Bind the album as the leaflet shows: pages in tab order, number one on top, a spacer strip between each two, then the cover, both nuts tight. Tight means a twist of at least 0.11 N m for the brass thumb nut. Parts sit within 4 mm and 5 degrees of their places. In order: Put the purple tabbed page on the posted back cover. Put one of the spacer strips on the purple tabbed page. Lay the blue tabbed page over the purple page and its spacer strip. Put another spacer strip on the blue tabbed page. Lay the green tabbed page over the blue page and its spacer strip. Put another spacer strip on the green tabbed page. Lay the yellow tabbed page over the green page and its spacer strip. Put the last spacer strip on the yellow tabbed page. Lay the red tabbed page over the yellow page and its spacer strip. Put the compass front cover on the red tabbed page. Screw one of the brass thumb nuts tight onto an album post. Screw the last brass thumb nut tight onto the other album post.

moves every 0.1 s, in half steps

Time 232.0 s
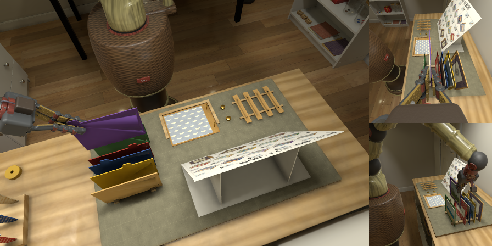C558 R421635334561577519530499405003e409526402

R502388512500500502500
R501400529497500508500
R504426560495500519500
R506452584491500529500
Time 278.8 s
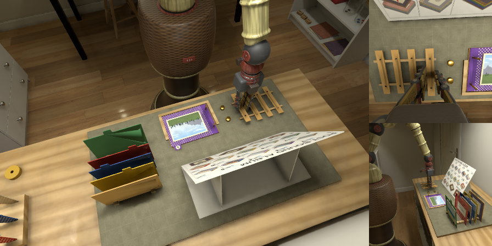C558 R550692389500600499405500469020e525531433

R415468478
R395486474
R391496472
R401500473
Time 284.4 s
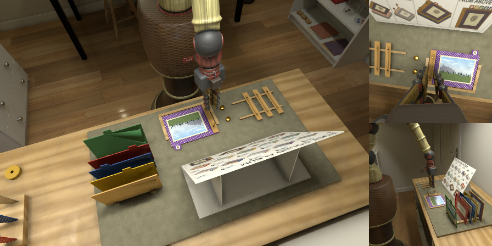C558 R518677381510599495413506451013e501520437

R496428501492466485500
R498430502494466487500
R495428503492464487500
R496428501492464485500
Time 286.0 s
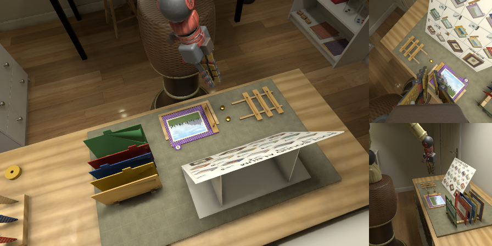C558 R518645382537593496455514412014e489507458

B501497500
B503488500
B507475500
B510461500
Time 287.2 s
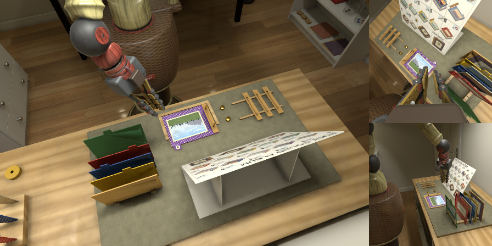C558 R470645353537593496455514412014e444507431

B507470500
B504485500
hold
hold
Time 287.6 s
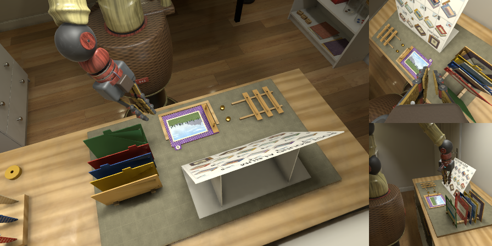C558 R466645351537593496455514412014e437507427

hold
hold
hold
hold
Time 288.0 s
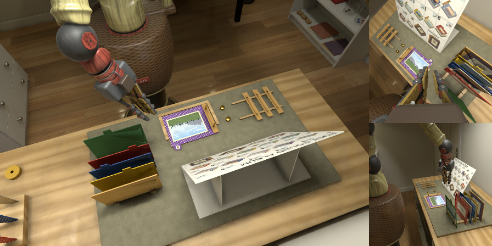C558 R466645351536593496455514412014e437507427

hold
hold
R492496497498498498500
R482498487499492496500
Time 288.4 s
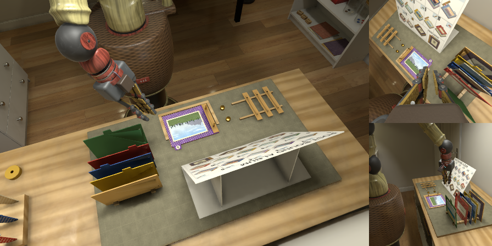C558 R465645350537593496456514411014e437507427

R457498468497482493500
R433498450494474489500
R418496435492468485500
R412498431492464485500
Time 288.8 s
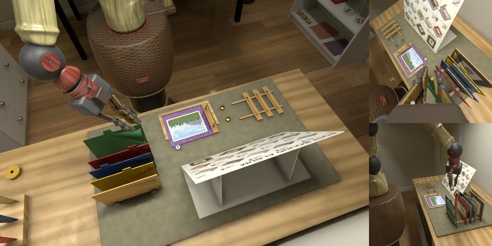C558 R453645339545589501475514404014e430512417

R410496430490464484500
R412498431490464484500
R414498433490464484500
R416504435490464484500
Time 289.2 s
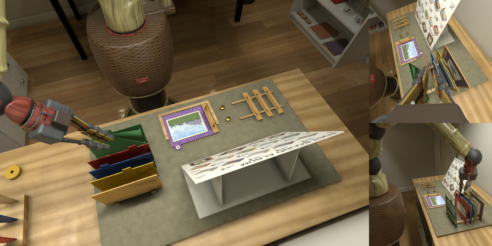C558 R435645325554584509501510400014e419523402

R417520441490466484500
R417536450490468486500
R422548458492470487500
R429548466492472488500
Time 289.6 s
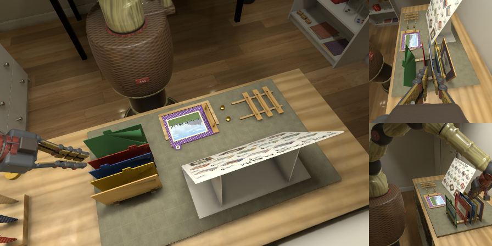C558 R418652314560578518524503403014e407539388

R451538478493480491500
R473520489495490495500
R494504497498496500500
hold
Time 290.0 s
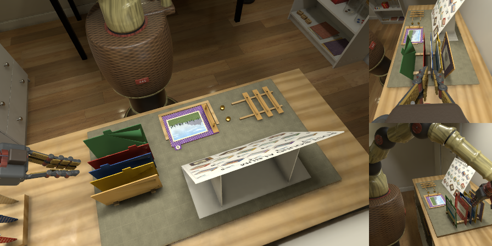C558 R412657311561576521532500405014e402549382

hold
hold
R500498502
hold
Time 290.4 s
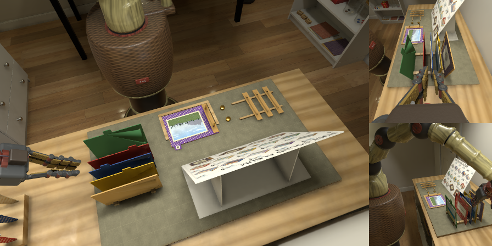C558 R412657311561577520532500405013e402549382

hold
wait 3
R504496503
R506494503
hold
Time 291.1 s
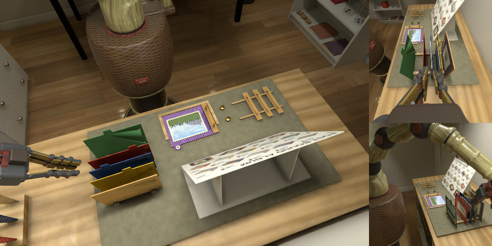C558 R413657311561577520531500405014e402549382

hold
hold
R506500503
R512506502502500500500
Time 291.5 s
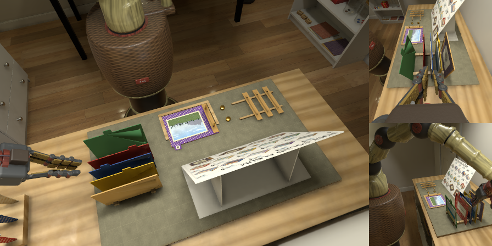C558 R413657311561577520531500405014e402549382

R524516504506500501500
R534524504508500501500
R541538509506500501500
R544548516
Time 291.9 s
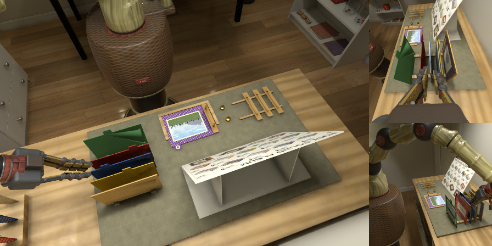C558 R420664312560576524532505405014e405552379

R543548519
R537540518
R524526512
R515512509
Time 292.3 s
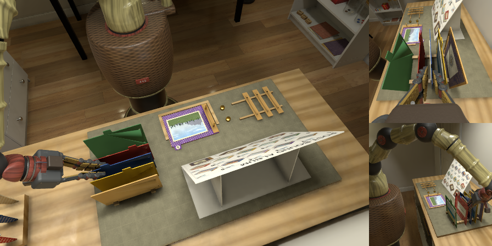C558 R426671315560576524531505405014e408554378

R506502503
hold
hold
R501496504500500500486
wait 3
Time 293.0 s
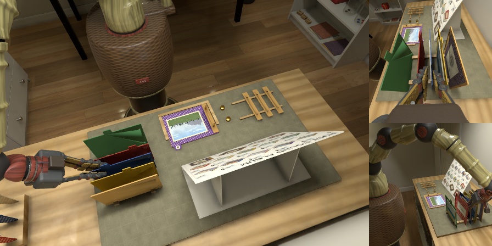C558 R427672315560576524531505405013e408555378

hold
hold
hold
hold
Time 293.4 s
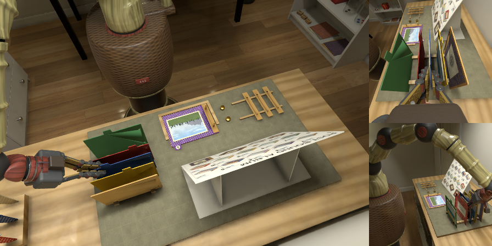C558 R427672315560576524531505405004e408555378

hold
hold
hold
hold
R502492502
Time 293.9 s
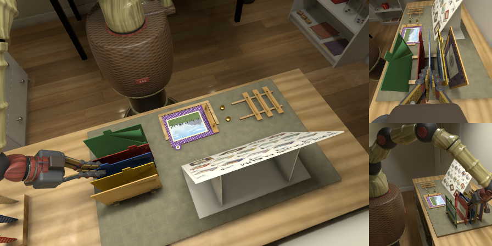C558 R427672315560576524531505405003e408555378

R502482502
R502458502
R502432502
R502404502
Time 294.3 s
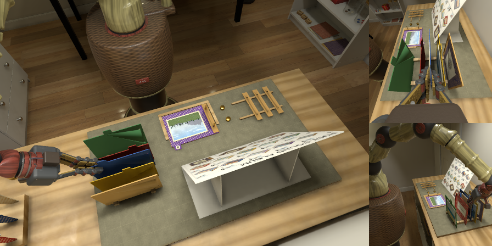C558 R427663315560576523531504405003e409550380

R502388502
R502378502
R500376502
R500376502
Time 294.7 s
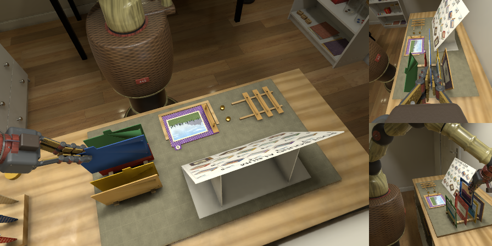C558 R427640315560577523531505405003e411538387

R499380506
R498396522500500502500
R497414544499500506500
R491440578496500512500
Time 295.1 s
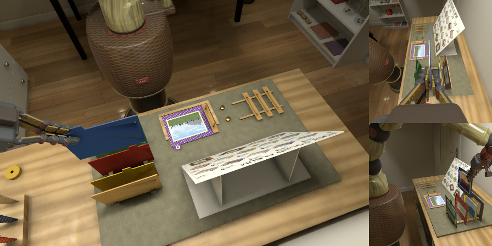C558 R426621320558578523531505405003e413527396

R487460603495498517500
R484474617495498519500
R484480617494498521500
R491492604494498523500
